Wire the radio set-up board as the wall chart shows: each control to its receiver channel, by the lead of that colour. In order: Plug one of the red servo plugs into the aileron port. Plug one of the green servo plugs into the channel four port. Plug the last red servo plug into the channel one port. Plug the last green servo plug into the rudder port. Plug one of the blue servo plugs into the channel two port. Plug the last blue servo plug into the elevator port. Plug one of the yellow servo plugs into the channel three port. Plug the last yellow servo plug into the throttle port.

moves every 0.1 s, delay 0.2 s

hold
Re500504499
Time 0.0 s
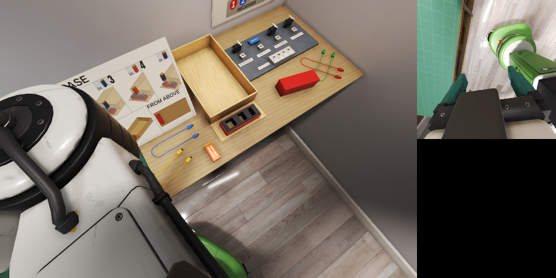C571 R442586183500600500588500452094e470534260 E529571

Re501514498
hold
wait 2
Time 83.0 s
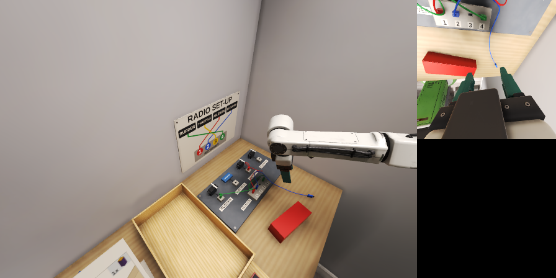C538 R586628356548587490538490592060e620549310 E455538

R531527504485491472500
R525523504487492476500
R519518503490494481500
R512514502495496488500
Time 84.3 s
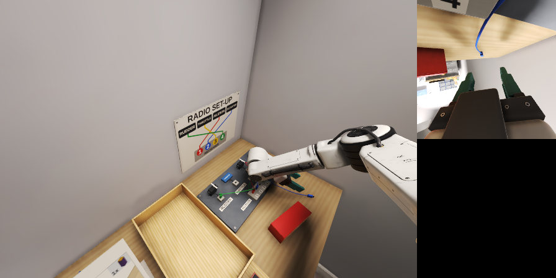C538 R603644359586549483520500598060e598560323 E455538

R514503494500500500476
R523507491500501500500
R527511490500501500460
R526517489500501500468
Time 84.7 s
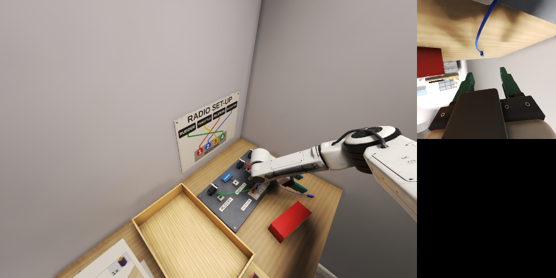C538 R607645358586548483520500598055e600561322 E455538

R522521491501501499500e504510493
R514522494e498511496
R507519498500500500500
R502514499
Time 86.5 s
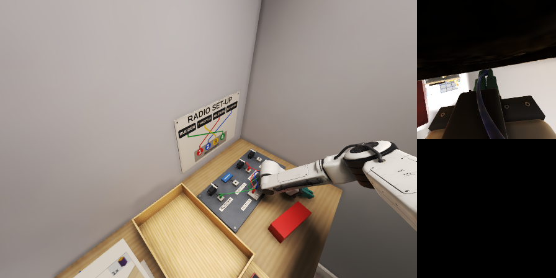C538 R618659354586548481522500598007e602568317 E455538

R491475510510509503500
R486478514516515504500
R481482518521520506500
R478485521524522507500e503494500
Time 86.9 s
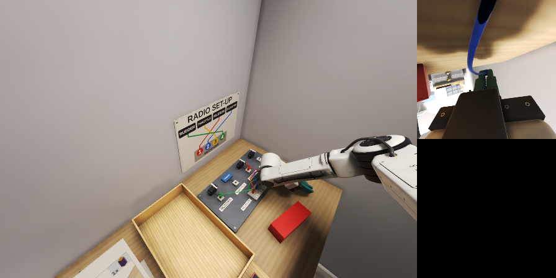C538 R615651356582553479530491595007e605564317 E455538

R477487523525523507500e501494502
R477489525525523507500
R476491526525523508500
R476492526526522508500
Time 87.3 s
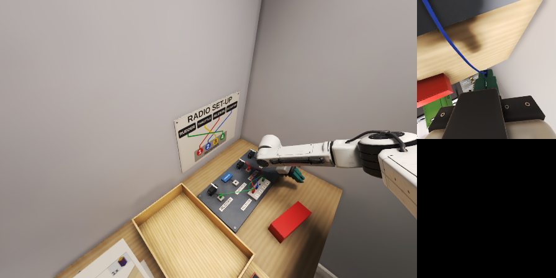C538 R604644367566571476564464568007e606561318 E455538

R476493526526522507500
R476494526525523507500
R475495527525523508500e499504499
R476495528525522508500e499504498
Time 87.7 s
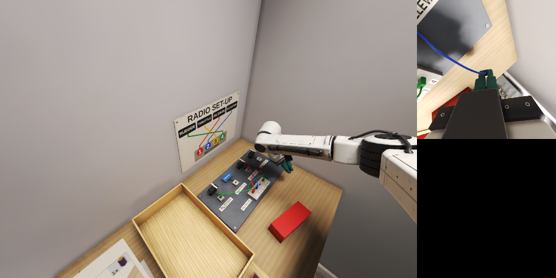C538 R593641378550585485585454526007e606563317 E455538

R477496528526522507500e498508498
R477497528526523507500
R477498528526522508500
R477499528526522508500
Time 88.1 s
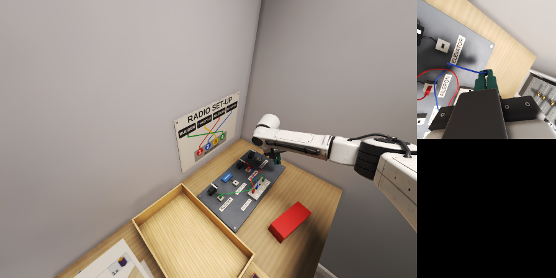C538 R583640390538592504591463480007e605566317 E455538

R478501527525523507500
R480504526524522507500e488518498
R484510521521518506500e488517498
R488513516516513504500
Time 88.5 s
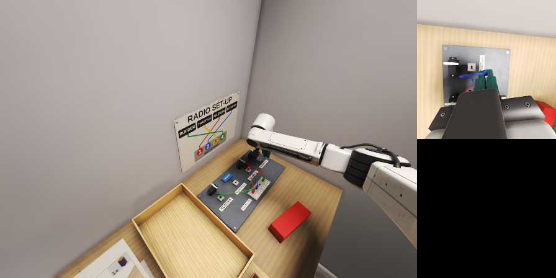C538 R574640401533591525580487442007e600573315 E455538

R492514510509507502500
R497513505
R499509501
R499505500
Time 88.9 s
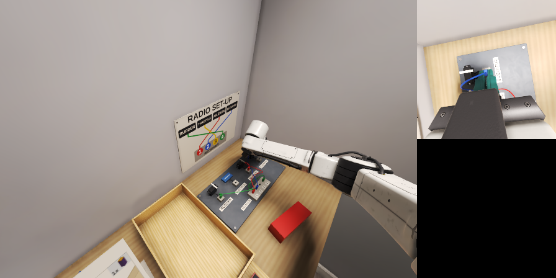C538 R570645406533588534572500431007e596578315 E455538

hold
hold
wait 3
R501504500
R501507499
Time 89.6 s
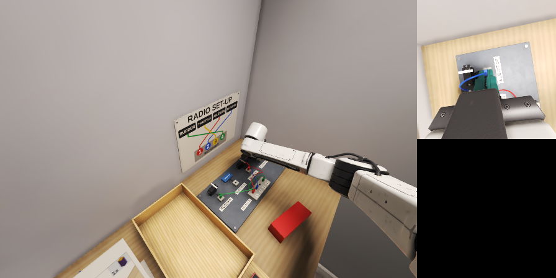C538 R570647406533588535573500431007e595579315 E455538

R500508499
R500506500
R500505500
R500504499
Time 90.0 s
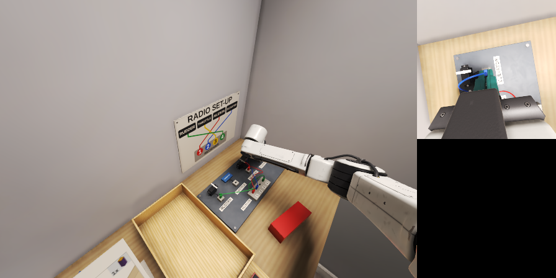C538 R570650406533588535573500431007e594580314 E455538

hold
R500502499
R501502497
R501502496
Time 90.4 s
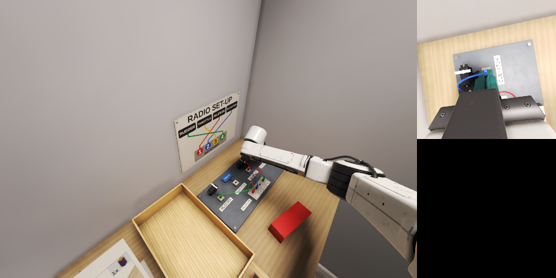C538 R570651406533588535573500431007e594581314 E455538

R501502500
R501502504
R501503502
R500504498e502499499
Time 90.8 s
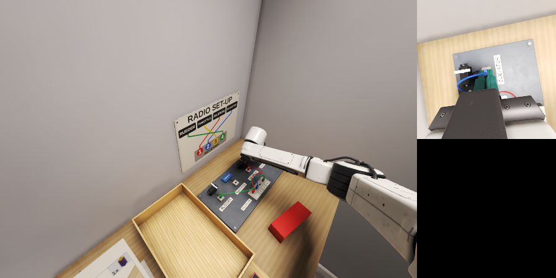C538 R570652406533588535573500431007e593581314 E455538

R500505498
R500506498
R500508498499500500500
R500509498
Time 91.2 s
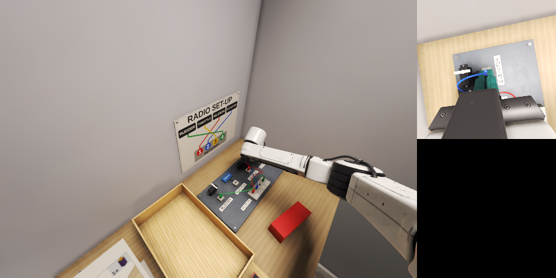C538 R570652406533587536573500431007e594581314 E455538

hold
hold
R500505499
R500502499
R500500498
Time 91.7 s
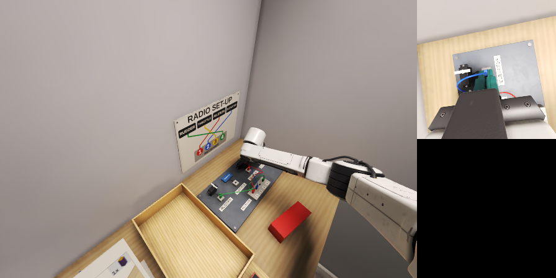C538 R570652406534587537573500432007e593581314 E455538

R499500498
R499500499
R499501501
R500501501
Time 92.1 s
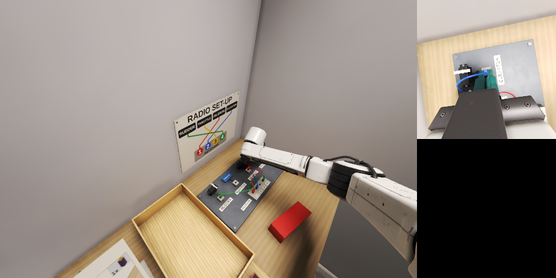C538 R570652406533587536573500432007e594581314 E455538

R501501502
R502501501
R503501499
R502501498
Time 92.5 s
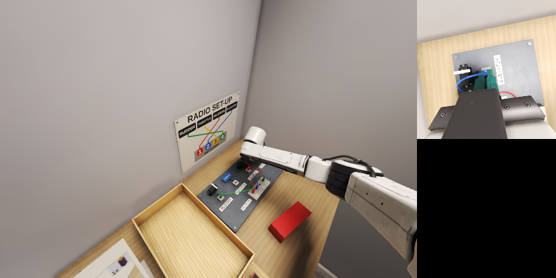C538 R570652406533588535573500431007e593581315 E455538

R501501497
R500501497
R499502498
hold
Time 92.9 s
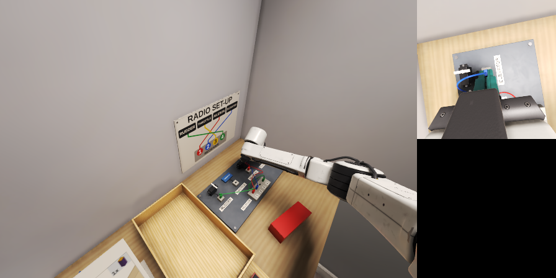C538 R570652406533587536573501432007e594582314 E455538

R500503499
R501504498
R501505498
R500507498
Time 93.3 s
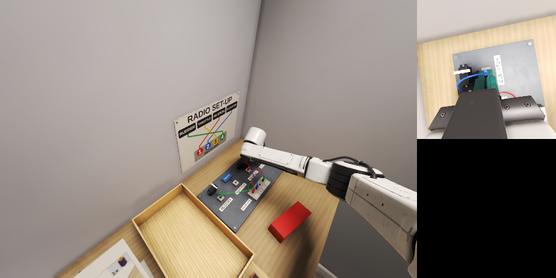C538 R570652406533587536573500432007e593582314 E455538

R500508498
hold
hold
hold
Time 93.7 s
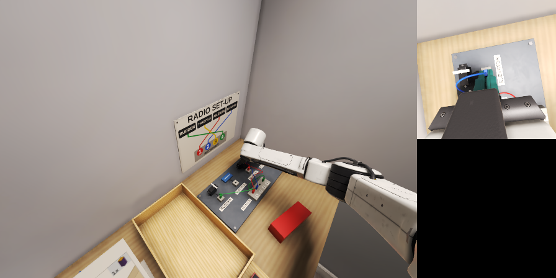C538 R570653406533587536573500432007e593582314 E455538

R500502499
R501501499499500500510
R501500499
hold
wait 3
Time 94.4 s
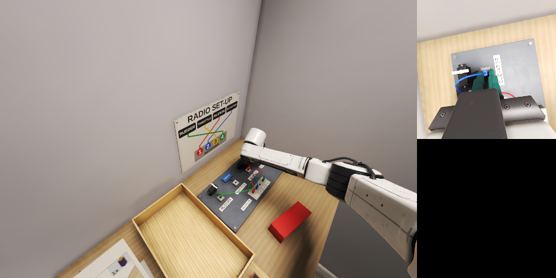C538 R570653406533587535573500432017e593582314 E455538

R499498500
R498492499
R497484498e507492502
R497476497
R495470496
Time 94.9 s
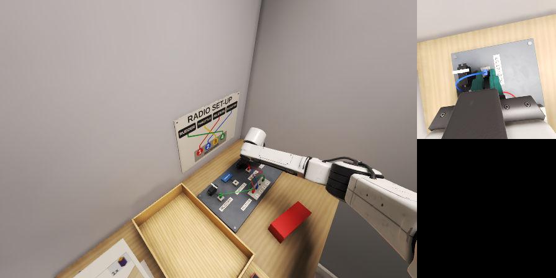C538 R570651406533588535573500432017e594581314 E455538

R491463497498498500500
R486459498496493499500e507479509
R479460494491483498500e506473512
R472465488486474496504e504471513
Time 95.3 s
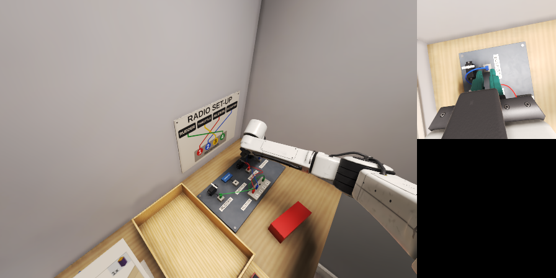C538 R567639404533588535574499433017e597577315 E455538

R468472480483469494500e501474512
R467479473483468493510e499478511
R466485465484468492500e498481509
R466490459484468491517e496485508
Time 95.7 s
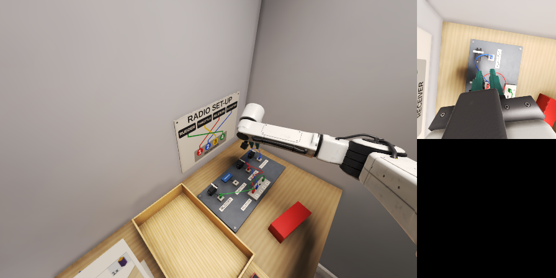C538 R557625399527592530591485462017e599566320 E455538

R465495453484469491500e494487508
R465498449485469490506e489489510
R466500446486469489500e487480513
R468502444488471489506e482474516
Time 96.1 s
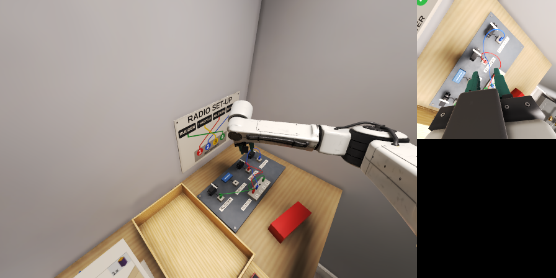C538 R541620380528594520593468517038e597558324 E455538

R470504442489473489500e476469518
R471505441489474488504e467472519
R472506441490475488500e459472519
R473507441491476489504e453481516
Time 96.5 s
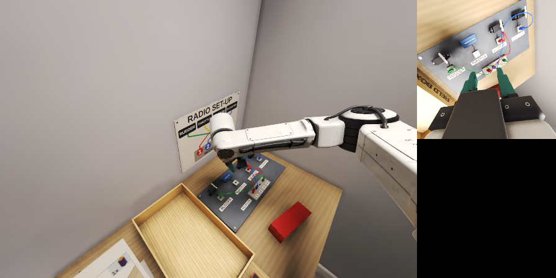C538 R528621356536592519571461559050e587546331 E455538

R474507441492477489500e448486514
R475508441492478489504e441489511
R476508441493479489500e436498506
R476507441494479489500e428496501
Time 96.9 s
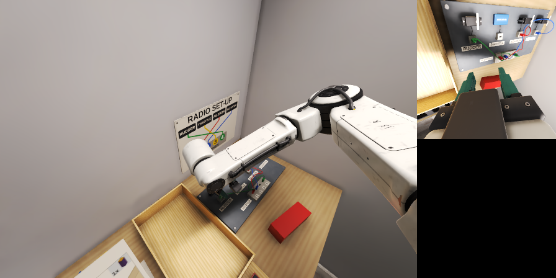C538 R517623331544587522538459583058e565539337 E455538

R477509441494480488500e425503495
R478508441495481488500e426510488
R479509441496481489500e422507480
R480509441496481489503e422511471
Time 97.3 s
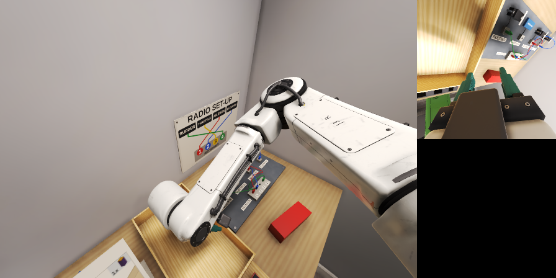C538 R508627306551581530504463593058e535541334 E455538

R480509441497482489500e422510462
R481509440497483489500e426511454
R481508440497483489500e434516448
R482508441498483489500e438511441
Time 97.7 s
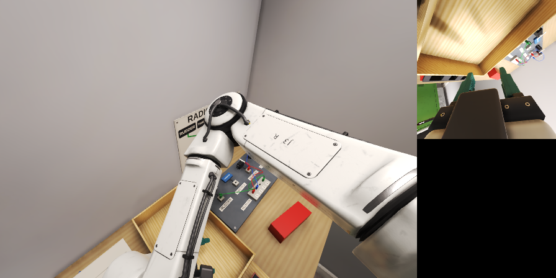C538 R499631281554574541473469591061e501545318 E455538

R483509440498484489500e444512434
R483509440499484489500e450509428
R484509440499484489500e458509424
R484508440499484490500e467511421
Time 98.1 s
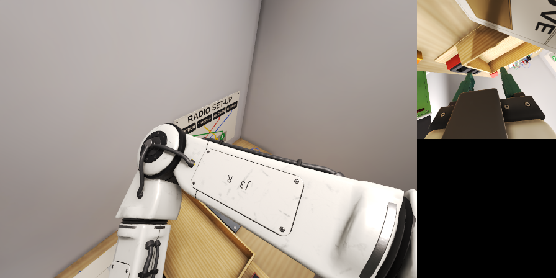C538 R492635255554566553447478582061e478550290 E455538

R485508440500484490500e475508418
R486509440500484489500e483508415
R486509439501484489500e492508412
R488509440501485489500e502512416
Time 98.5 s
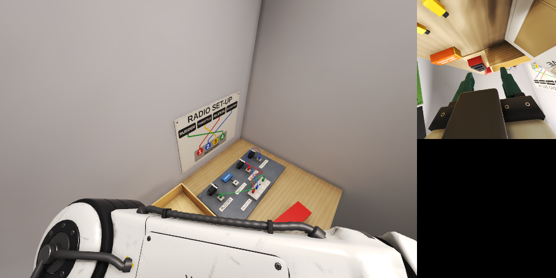C538 R486638230550557565426488566061e467554255 E455538

R491509449501488492500e508508427
R494508460500492495500e510506443
R496507473500496497500e510507464
R498506484500498499500
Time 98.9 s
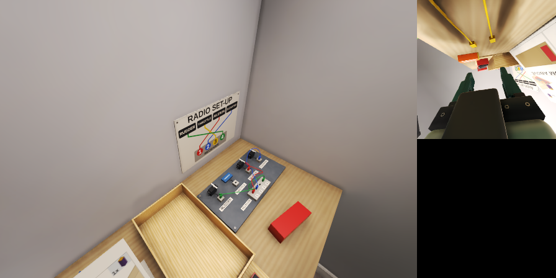C538 R482642206544549575414499551061e470558224 E455538

R498504493
R499502496
R500501499
hold
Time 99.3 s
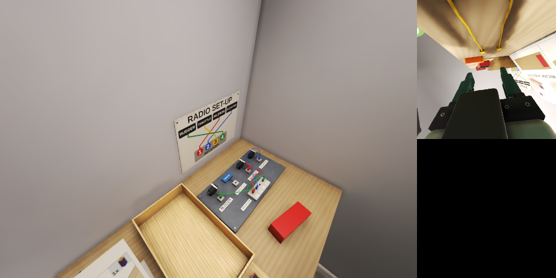C538 R481645200542548577412500548061e472560218 E455538

R500500500
hold
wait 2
R505503507500500500489
R510507515500499500463
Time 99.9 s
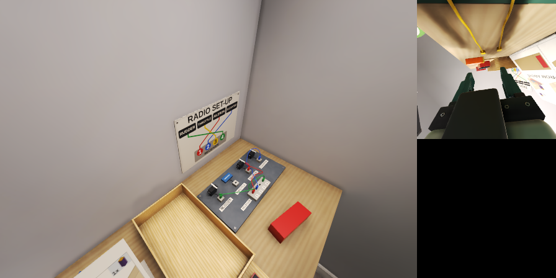C538 R481645200542548577412500548061e472561218 E455538

R515515522500498500500
R516522523500497500500e500509513
R512524518e502511506
R506522509500499500500
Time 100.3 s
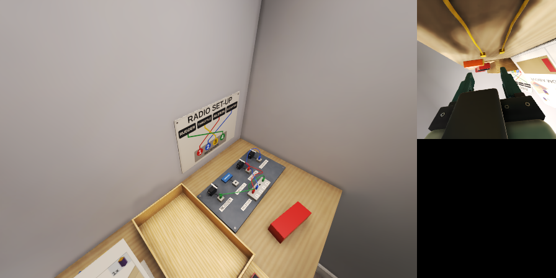C538 R486651208540548578411500546053e471563224 E455538

R502517503
R501511501
R500507500
hold
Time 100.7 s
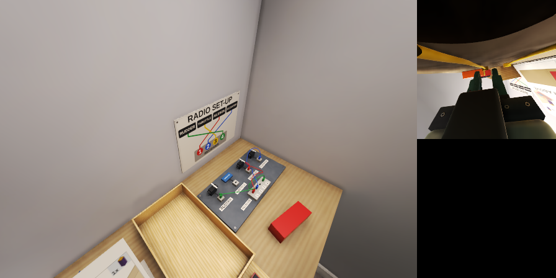C538 R487658210540548578411500545024e473568223 E455538

R500501499
R500501500499500501476
hold
hold
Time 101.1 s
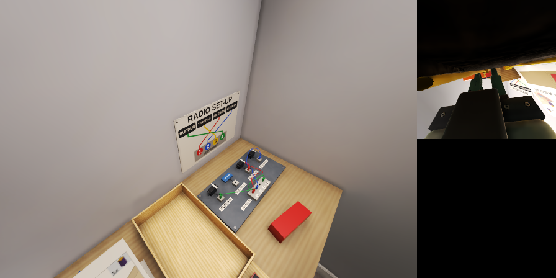C538 R487659210540548578411500545024e473568223 E455538

hold
R500501500
hold
hold
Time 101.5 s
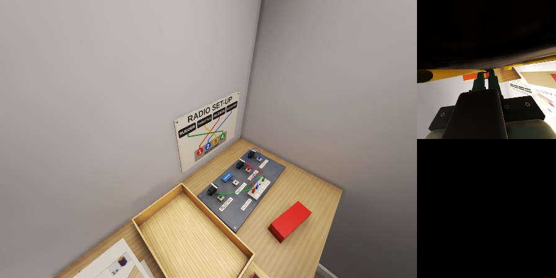C538 R487659210540549578411500545012e473568223 E455538

hold
R501489501
R503475503
R509463509e486471517
R517459516500500499500e486467524
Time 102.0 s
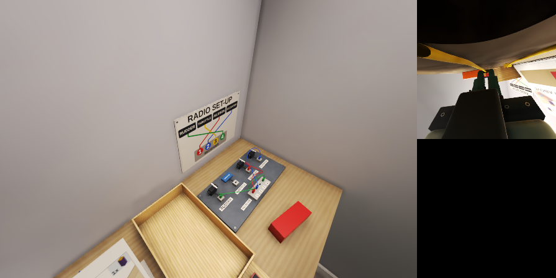C538 R488656210539549578411500545012e473567224 E455538

R526456524497502497500e486465538
R533455530493505495500e488464552
R535457535490507493500e493464564
R533459538487508493500
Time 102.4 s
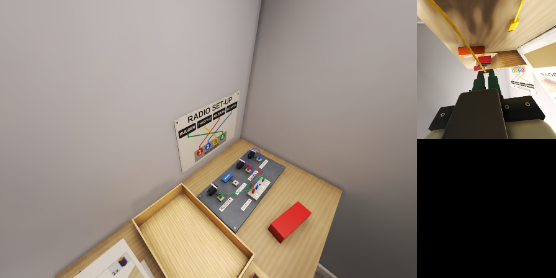C538 R498636220542552574412505547012e465549241 E455538

R526461543485510493500
R516462546482511494500
R502464548480512496500
R491466549480513498500e553454593
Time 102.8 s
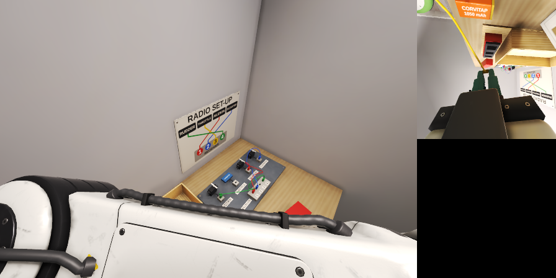C538 R508621235554561558419521554012e466538266 E455538

R486468550480514501500
R485469549479515504500e576459573
R491472547479516506500e583460560
R498474546480517509500
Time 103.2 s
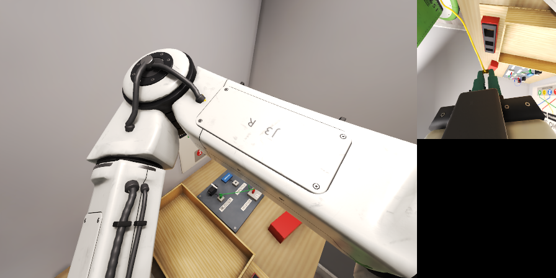C538 R503606258563575521431541560012e496516313 E455538

R509477542483518511500
R519481538485518513500
R526484535487518514500e606488517
R529486534490519514500e605489504
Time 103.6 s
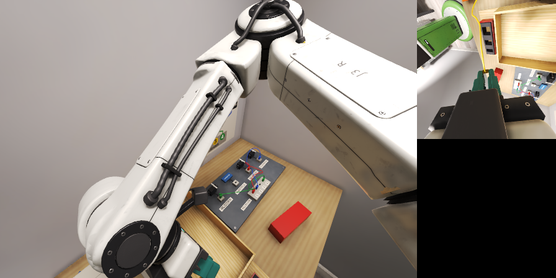C538 R506596276551585484440548564012e536505331 E455538

R531487533492519514500e603491491
R533487533494520515500e604494478
R534486535496521516500e601498466
R535486538498522516500e595501456
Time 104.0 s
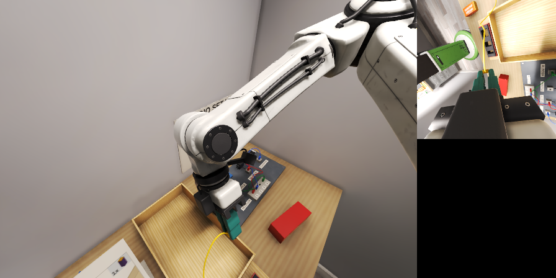C538 R518590291524589462449545574012e581501329 E455538

R536486540500524516500e586504447
R538485542502526516500e576505440
R540484545505527515500e565506436
R542483547507528513500e552505437
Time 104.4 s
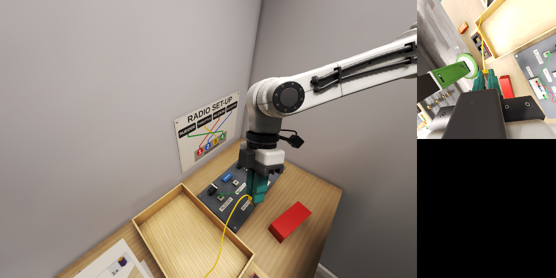C538 R531584306492591458465536586012e610502314 E455538

R543482547508528511500e542507440
R545480544509529509500e532502442
R549477540510529507500e524497443
R552473533510528504500e517491444
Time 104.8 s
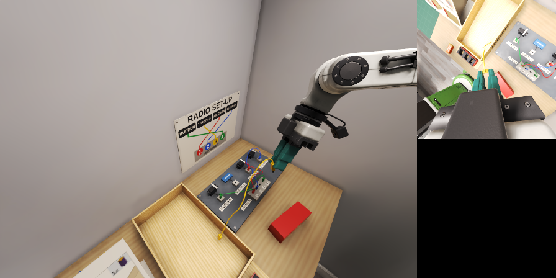C538 R549577326461589478497523597012e634505288 E455538

R555470526509527502500e511488446
R556468519508526500500e508491448
R557466513507524499500e507499451
R559468508506522498500e507508455
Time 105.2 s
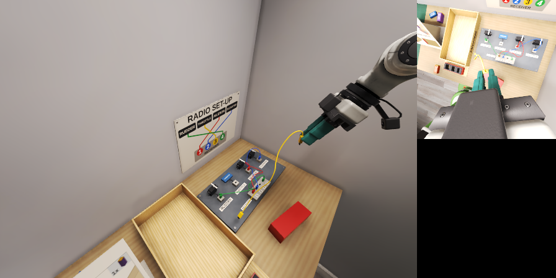C538 R574563340453588512541509591012e643501259 E455538

R561472503505521498500
R561479502504516498500
R558485502502510498500e499500480
R553492507e501504495
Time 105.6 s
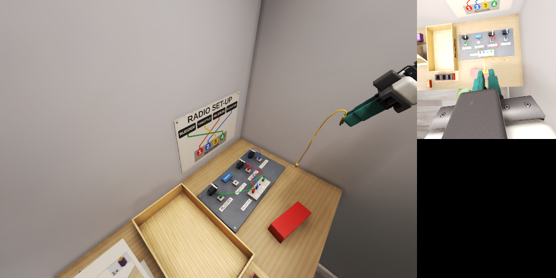C538 R600551343462587531565501576012e645503242 E455538

R547497512500502499500e502506506
R540502517e504511514
R534506519e503509518
R528512520
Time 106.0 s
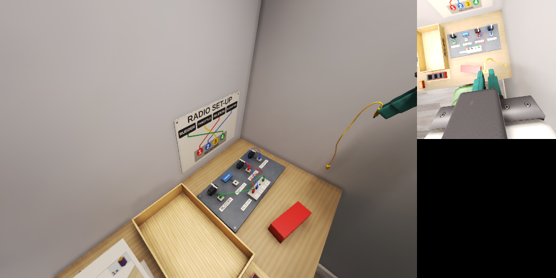C538 R621549347464587534569500573012e646506242 E455538

R523518520
R516530517
R510542514e504522513
R499552510e504524509
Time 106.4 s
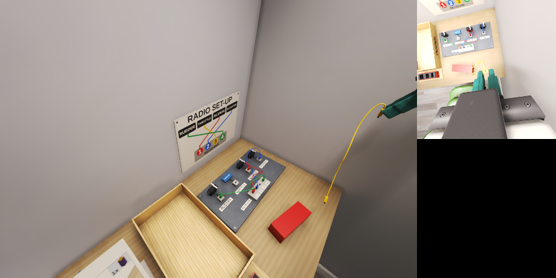C538 R631557355464587533569501573012e648513251 E455538

R486556506e503523504
R470554504
R458549503
R450543504
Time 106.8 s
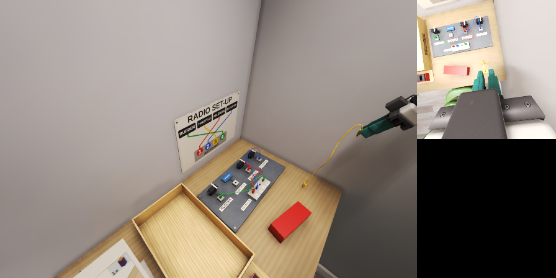C538 R628577359465587533569500573012e649520253 E455538

R447539505e499513516
R445537505
R445537505
R445537505
